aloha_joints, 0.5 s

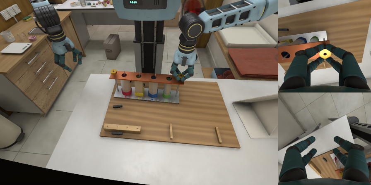R joints 75 90 -87 132 82 -82 -113, 336 -328 194, -1 0 -100, -91 41 1, 45, tips 19 -31 131, 19 31 131, -19 30 131, -19 -30 131. L joints 87 61 -105 135 -104 80 158, 331 190 171, 0 3 -100, 13 99 3, 2, tips 19 9 130, 19 -8 129, -19 -8 130, -19 11 130. Torso joints 784. Base. Camera 816 97 608, -63 -14 -76, -16 99 -4
[1.527, 1.073, -1.833, 2.356, -1.814, 1.401, 2.750, 0.01, 0.019, 0.009, 0.130, 0.019, -0.008, 0.129, -0.019, -0.008, 0.130, -0.019, 0.011, 0.130, 1.301, 1.574, -1.511, 2.311, 1.430, -1.424, -1.976, 0.41, 0.019, -0.031, 0.131, 0.019, 0.031, 0.131, -0.019, 0.030, 0.131, -0.019, -0.030, 0.131, 0.784, 0.000, 0.000, 0.000]

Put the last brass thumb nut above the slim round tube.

[1.523, 1.072, -1.836, 2.354, -1.820, 1.397, 2.751, 0.00, 0.019, 0.008, 0.129, 0.019, -0.005, 0.128, -0.019, -0.004, 0.128, -0.019, 0.006, 0.128, 1.323, 1.524, -1.482, 2.344, 1.454, -1.475, -2.016, 0.32, 0.019, -0.027, 0.131, 0.019, 0.028, 0.131, -0.019, 0.026, 0.131, -0.019, -0.026, 0.131, 0.784, 0.000, 0.000, 0.000]
